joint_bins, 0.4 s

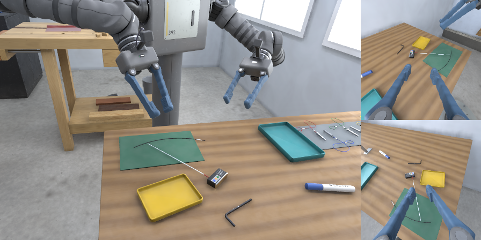R joints -26 99 22 132 -133 60 33, 509 -361 182, 65 11 -75, 16 -99 0, 30. L joints 54 26 -56 109 -132 69 -33, 535 -89 154, 25 -78 -57, -97 -22 -13, 56. Camera 965 -654 476, -67 53 -51, 59 80 6

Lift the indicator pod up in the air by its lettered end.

96 162 144 121 128 109 159 62 129 87 125 51 152 109 92 115
